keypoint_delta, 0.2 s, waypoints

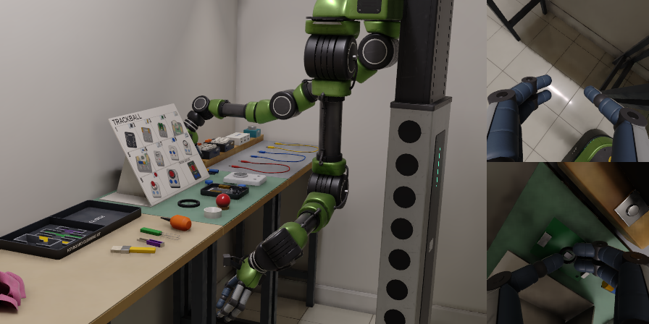R -206 562 2372, 0 100 0, 91 0 42, 11, tips 0 -14 128, 12 14 131, -12 15 131. L -35 720 1484, -56 82 -11, -20 0 98, 44, tips 0 31 145, 12 -30 147, -12 -30 146. Base. Camera 1379, 1 22 98, 100 -2 0

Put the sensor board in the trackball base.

R532475496509500505489500496t500517488i500484490m500484490 L500500500500499505502499496t500500500i500500500m500500500 B500500500
